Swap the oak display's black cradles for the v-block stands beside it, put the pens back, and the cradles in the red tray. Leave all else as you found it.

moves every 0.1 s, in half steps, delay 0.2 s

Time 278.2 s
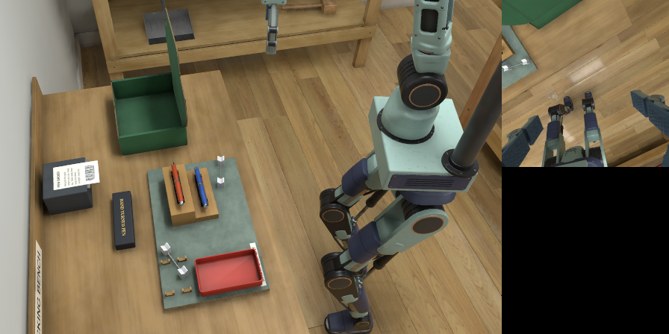C550 R519707529500600500501500600138e594615489

hold
B503503500
B510510500
B517516500
B519518500
B514514500
B506507500
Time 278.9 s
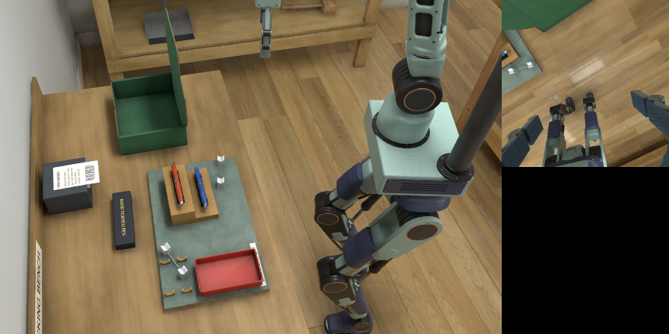C550 R514707525500600500501500600138e590615485

hold
hold
hold
hold
hold
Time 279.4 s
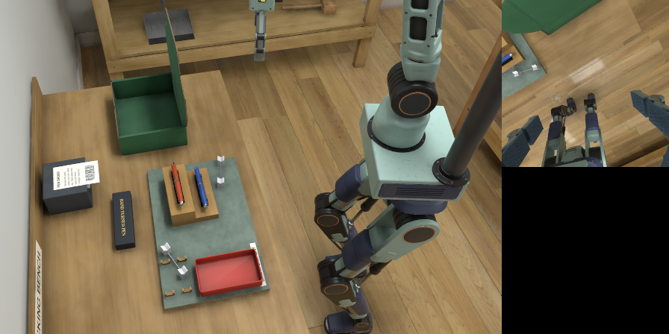C550 R512707522500600500501500600138e586615481

R489500484500508500460
R473500460500520500460
R454500431500532500460
R440500411500544500460
R435500400500550500460
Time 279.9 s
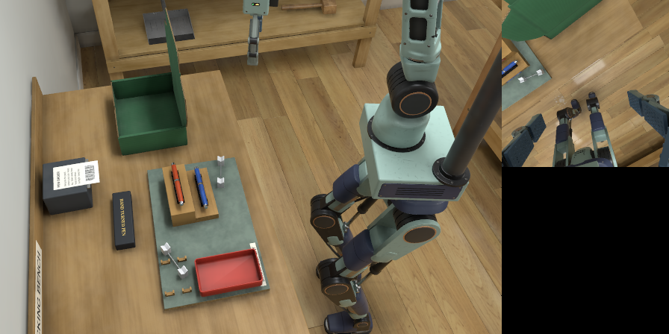C550 R508707516500600500511500599126e585615481

R433502396499550502460
R431516395499550502460
R433536399499550502460
R432566398499550502461
R431594395499552502500
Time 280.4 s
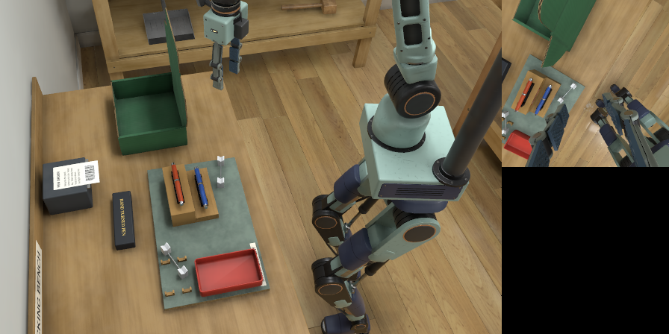C550 R490710489501600500554499584054e575617476

R431608395499552502500
R432610398499552502500
R433606399499550502500
R436600406498548503500
R450580426500538504500
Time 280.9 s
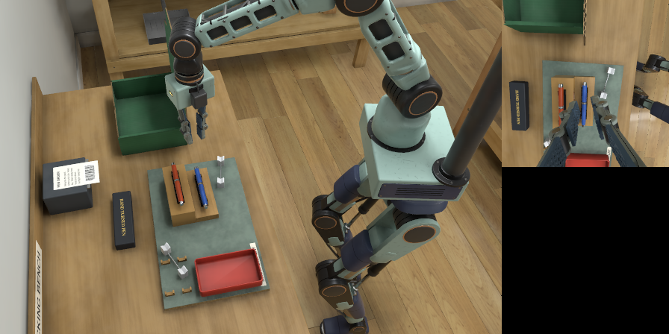C550 R471736461502600500587498549023e553629463

R466552453500526504500
R483522478498514503500
R494506494
hold
hold
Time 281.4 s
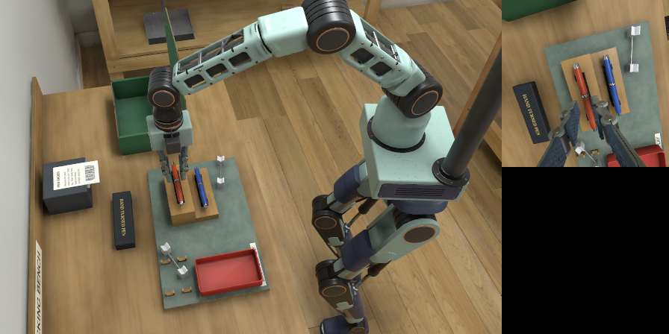C550 R462751446500600500597500525023e540642452

R500512504
R501524506
R501532503
R499530502
R499522502
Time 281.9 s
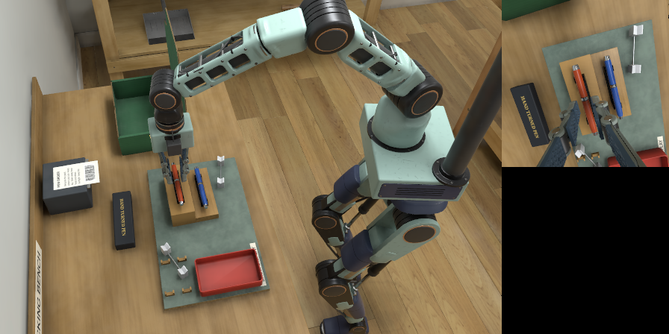C550 R462754447500600500597500525023e540643452

R502512501
R500506500
R500502500
hold
hold
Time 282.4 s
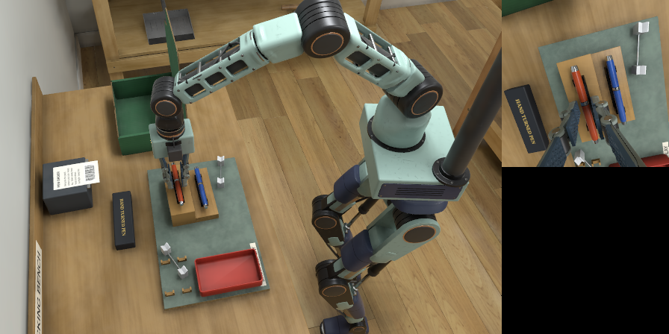C550 R462759447500600500597500525023e538645452

R500500500500498500486
hold
hold
hold
R500496500
R504478498500502500496
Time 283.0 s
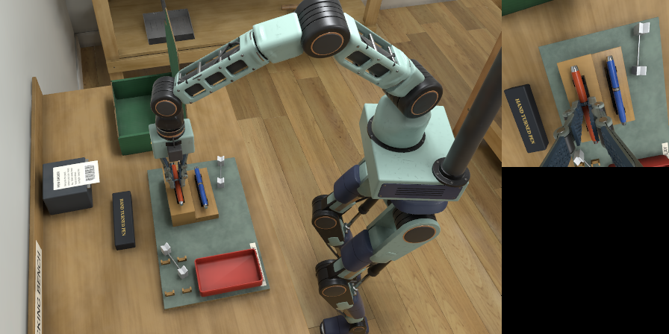C550 R462759447500600500597500526012e538645452

R513462494
R541466481
R570480464
R594504452501498498500
R604528447
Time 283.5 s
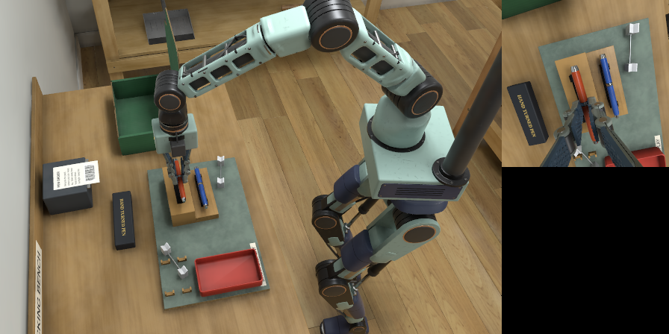C550 R466753445499600500597501525012e543640452

R600562449
R589584456
R556574471
R526550485
R507524497
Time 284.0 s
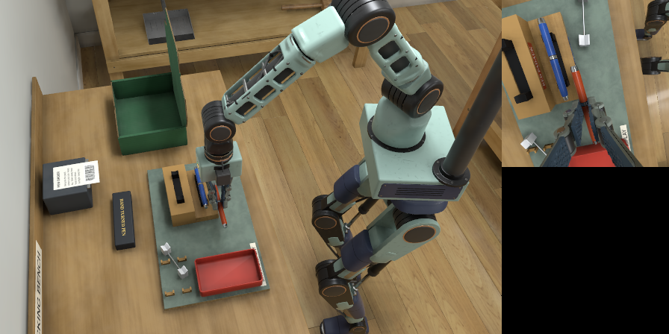C550 R492764432500600501597500526012e554634445

R502508501
hold
hold
R499510502
R501520503
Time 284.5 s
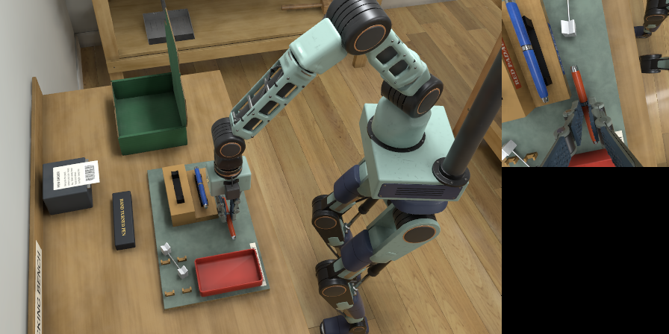C550 R495771430500600500597500526012e552636443

R501522503
R502516501
hold
hold
hold
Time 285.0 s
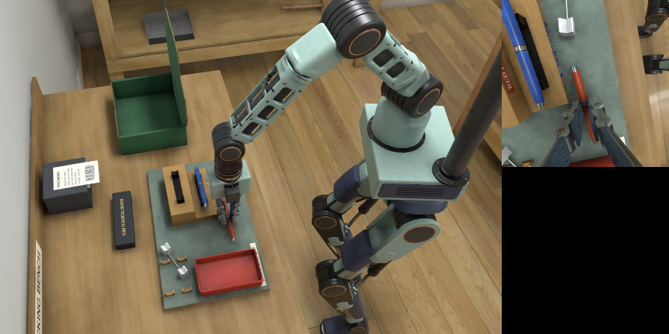C550 R495775431500600500597500526012e550638443

R500500500500500500511
hold
hold
hold
hold
hold
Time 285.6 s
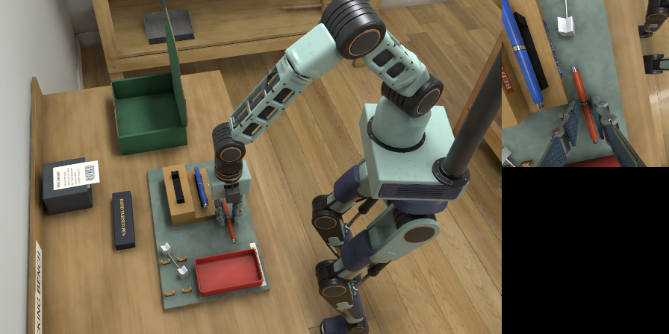C550 R495775431500600500597500526023e550638443

R500482500
R497460501
R495436504
R489426514
R468442536
R448472557
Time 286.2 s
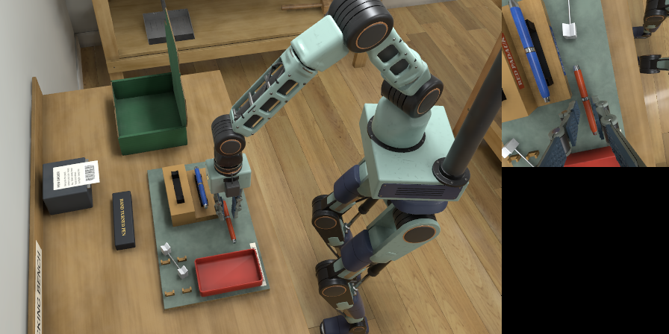C550 R495767431500600500597500526023e554634445

R432492571
R432500571500502500500
R448502557
R466500535
R484500518
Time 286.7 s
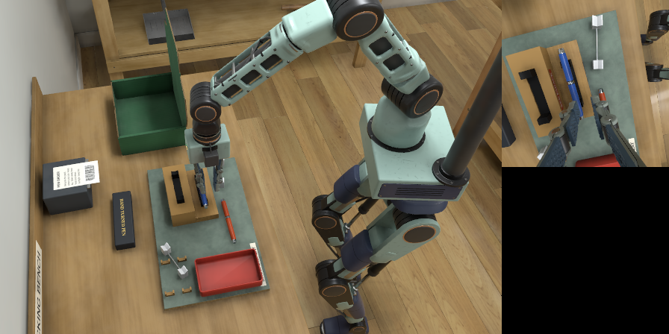C550 R481759445500600500597500525023e549634452

hold
hold
hold
R500512500
R500524500
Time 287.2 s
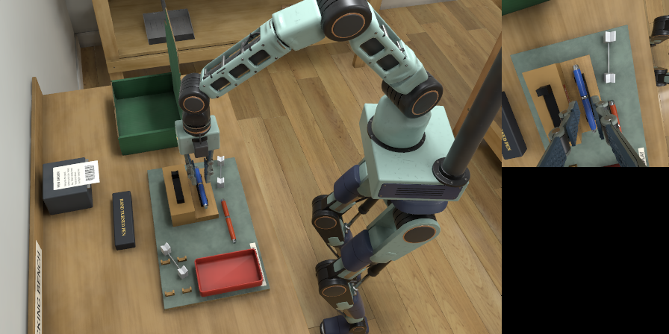C550 R477759450500600500597500525023e547636454

R500530500
R498528499
R498520499
R500512500
hold
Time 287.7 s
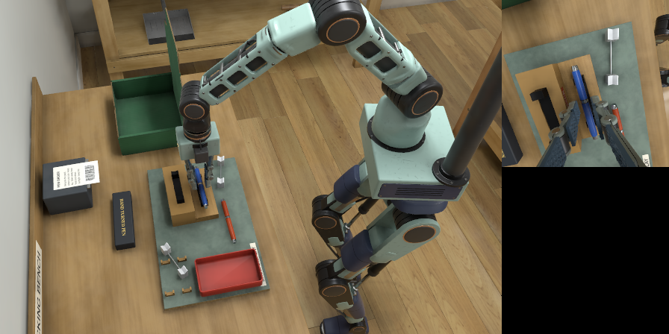C550 R476765450500600500597500525023e544639453

R501502498
hold
R500500500
R500500500500500500486
hold
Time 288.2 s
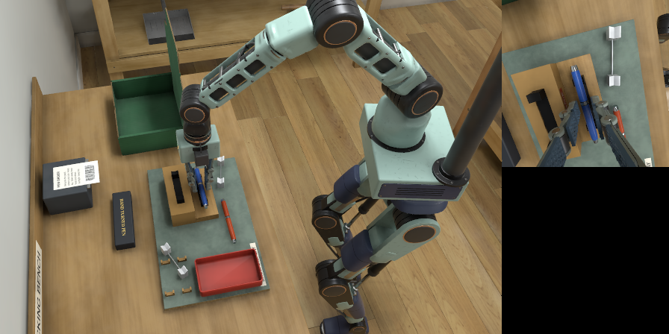C550 R476767450500600500597500525023e543639453

R500500500
hold
hold
R500500500500500500496
R500496500
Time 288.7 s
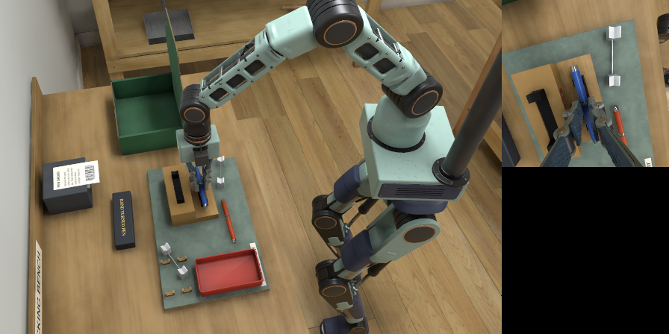C550 R476767450500600500597500525012e543639453

R504478498
R513460491
R541464476
R570484459
R593516445500498500500
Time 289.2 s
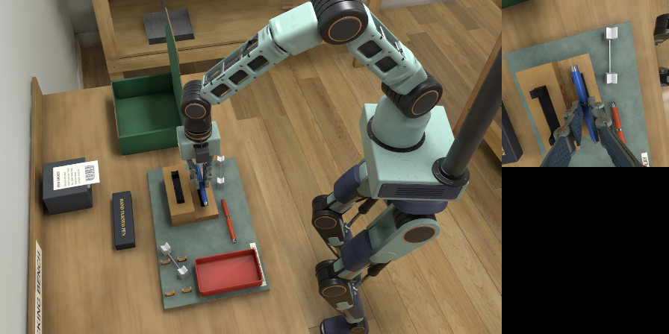C550 R478762449500600500597500525012e546637453

R600544442
R578552455
R552542469
R527524484
hold
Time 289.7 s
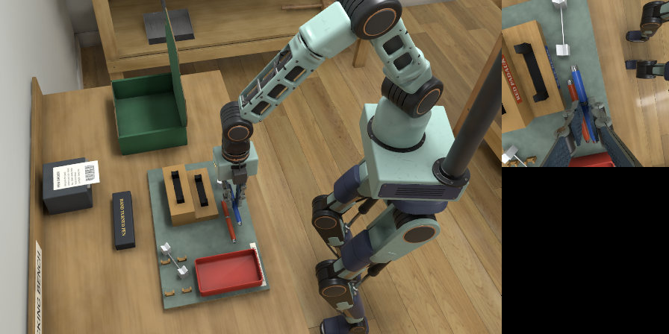C550 R500767437499600500597501526012e557631447

R500500500
hold
R500502500
R500512500
R498522499
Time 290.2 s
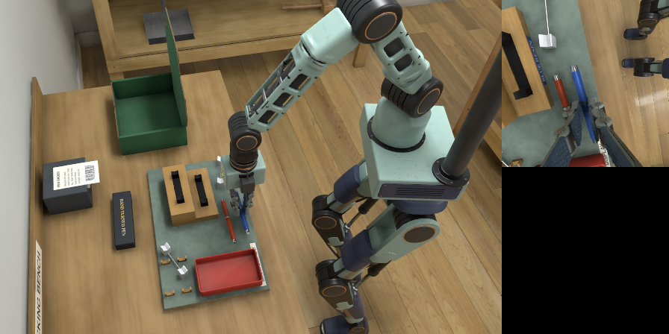C550 R503771435500600500597500526012e557631446

R498522499
R500514500
R500506500
R500502500
hold
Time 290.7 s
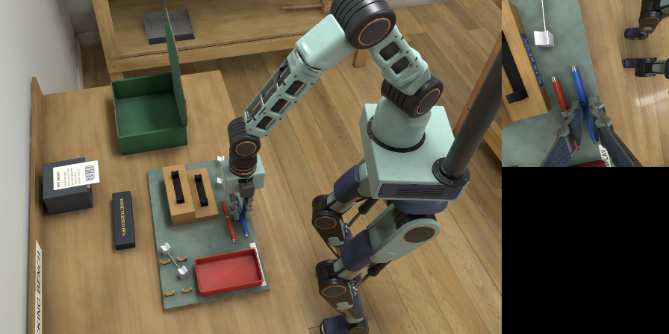C550 R503775434500600500597500526012e554634445

hold
R500500500500500500511
hold
hold
hold
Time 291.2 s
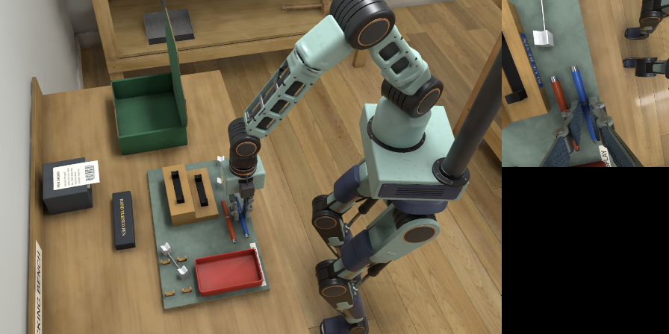C550 R503775434500600500597500526019e554634445

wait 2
R499480502
R495456504
R475428513
R449412525
R424422538
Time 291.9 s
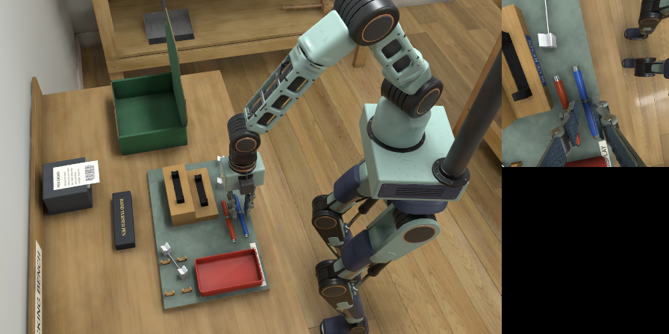C550 R503771435500600500597500526023e556632446

R408444546
R397470551
R396492553
R400502551
R402502547
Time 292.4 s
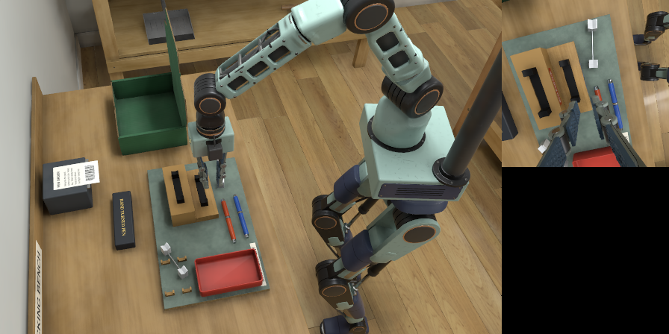C550 R482753445500600500597500526023e553632453

R426500536
R453500522
R478500510
R493500503
hold
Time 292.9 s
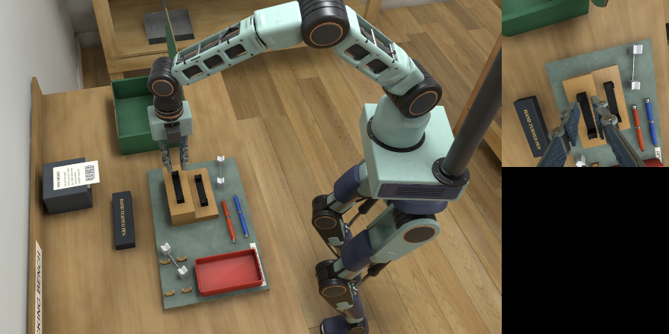C550 R460753456501600499597499526023e538643456

R502500501502502501500
hold
hold
R500512500
R500524500
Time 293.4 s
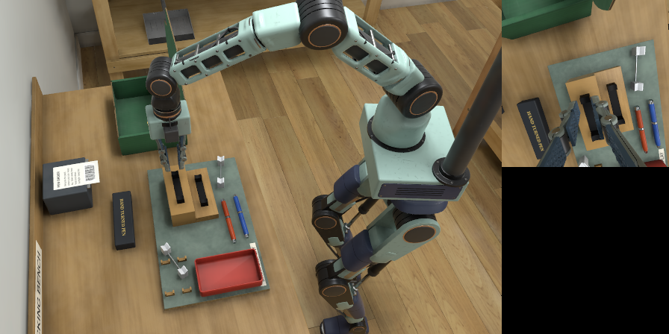C550 R459753456500600500597500525023e538643456

R500530500
R500528500
R500522500
R498512499
R498506499
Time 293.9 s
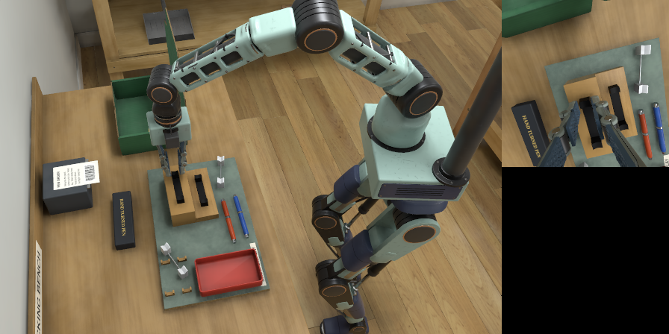C550 R459759456500600500597500525023e536646456

hold
hold
hold
R502500501500500500486
hold
hold
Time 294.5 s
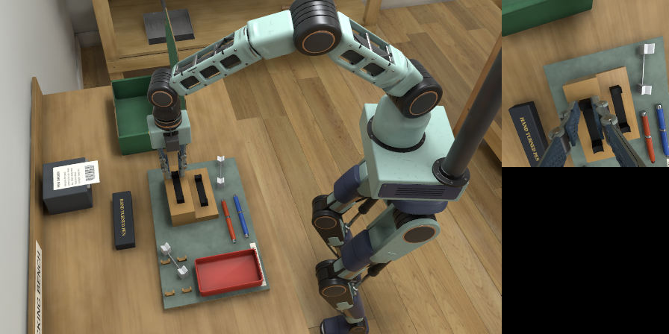C550 R459761456500600500597500525023e535646456

hold
hold
hold
R498490499
R499476497500498500500
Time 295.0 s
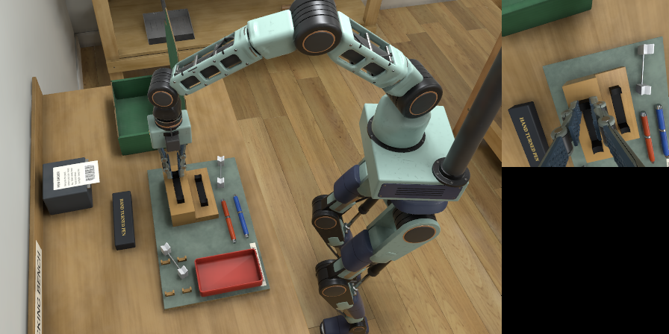C550 R459761456500600500597500525018e535646456

R505470484500490500500
R516480460500478500500
R526492432500462500500
R534498408500450500500e524488465
R538498399500444500500e523492463
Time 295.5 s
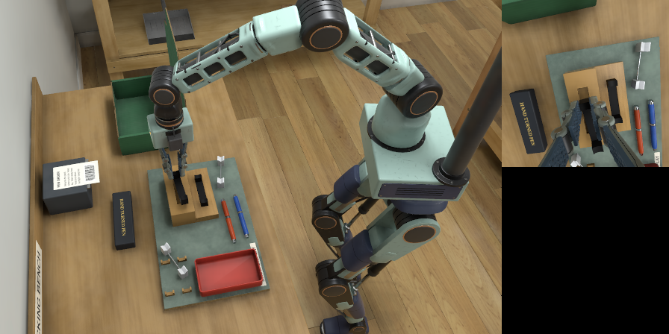C550 R461756450500600500593500536017e538644455

R539500392501442498500e520494468
R539500392501442498500e518498471
R538500394498442499500
R538500394498442499500
R537498396500442500500
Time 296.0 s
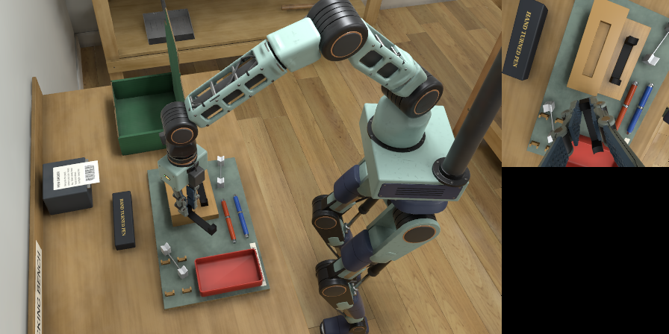C550 R472756422500600501562499579017e544642446

R537506396500444500500
R537518400498446499500
R534528412497452501500
R524532439497466501500
R512526465498480499500
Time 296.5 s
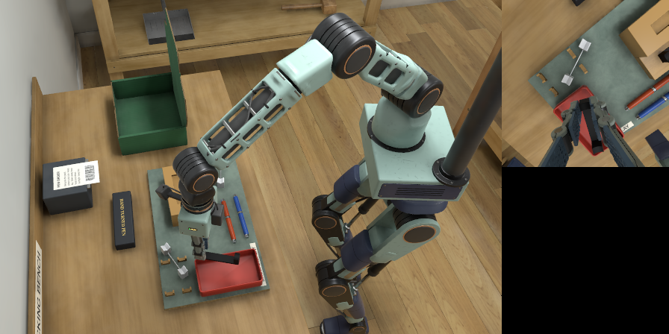C550 R482758394500600500512500599018e546645437

hold
hold
hold
R500500500
R501508498502500501500
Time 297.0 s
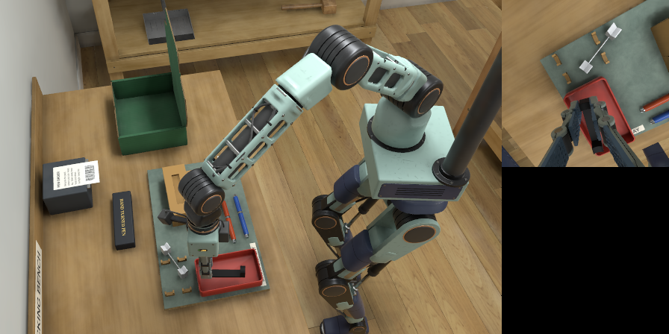C550 R484762388500600500499500600017e545648433

R503520499502498501500
R504530500
R502534501
R500530500
R500520500
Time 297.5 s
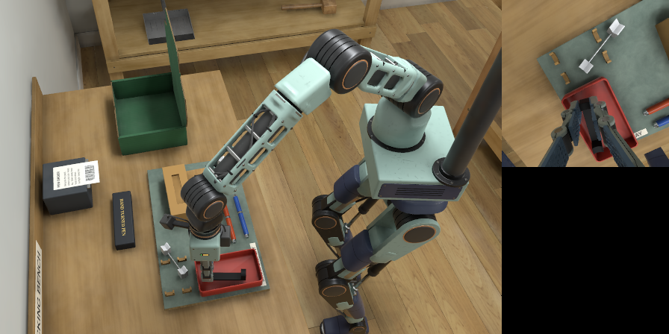C550 R485767387500600500499500600017e545650432

R500510500
R500504500
hold
hold
hold
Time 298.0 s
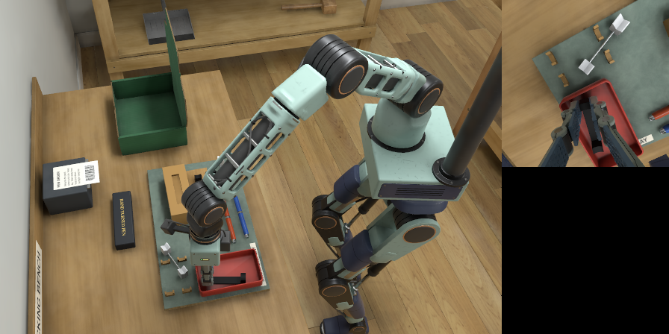C550 R485771387500600500499500600017e543652431

R500500500500500500510
R500500500500500500505
hold
hold
hold
hold
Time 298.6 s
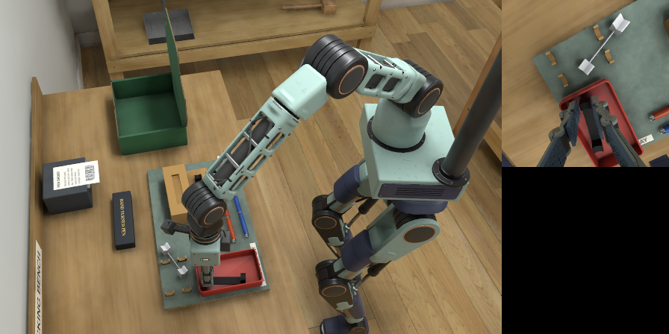C550 R485771387500600500499500600023e543652431

R501476503500498500500
R500452507500492500500
R496440528500472500500
R495448553500448500500
R490468576500426500500
R489488590501412498500
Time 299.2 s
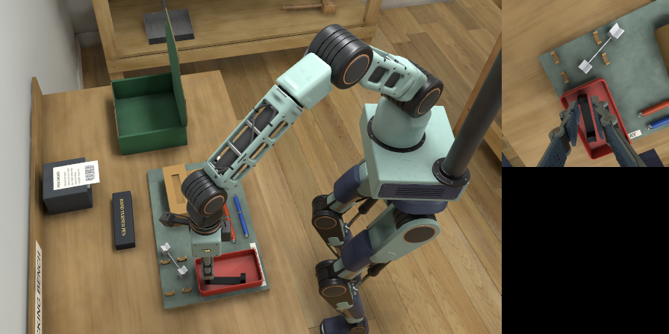C550 R485763390500600500489500599023e545647435

R489500597503406499500
R488500599503406499500
R489500597501406498500
R489500597501406498500
R489502597501406498500
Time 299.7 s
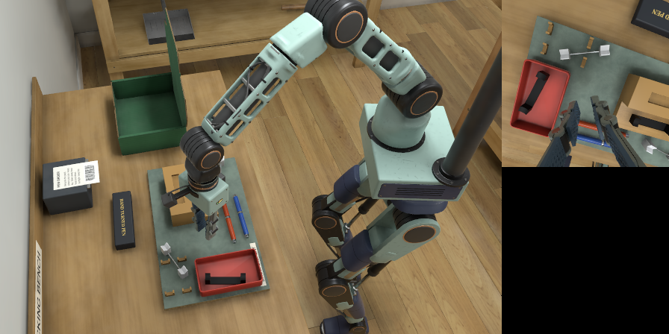C550 R482759414499600500421499562023e543639454

R490502591500410500500
R492510568502430501500
R495516546502454501500
R498514522501476498500
hold
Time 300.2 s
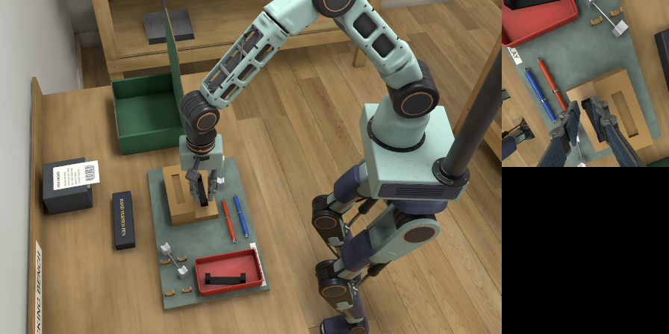C550 R479759438499600500401499485023e542637472

hold
hold
R499512497
R500522496
R502528497
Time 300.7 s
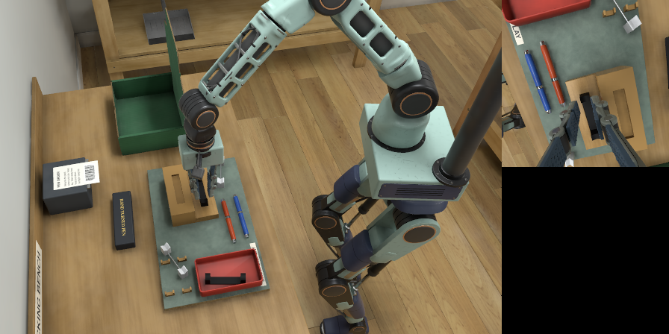C550 R479761441500600500403500475023e541637474

R500528500
R499522502
R500514500
hold
hold
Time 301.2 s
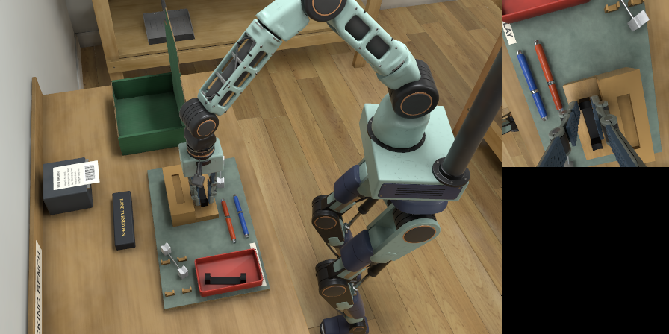C550 R479768440500600500403500475023e538640473

hold
R500500500500500500487
hold
hold
hold
hold
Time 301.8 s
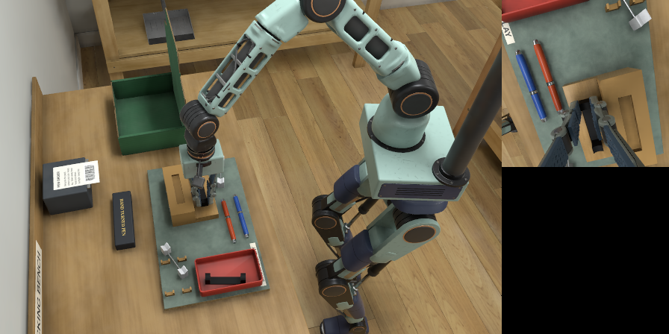C550 R479768440500600500403500475018e537641473

hold
R500486500
R501464498500502500500
R505442484500518500500
R510424461500542500500
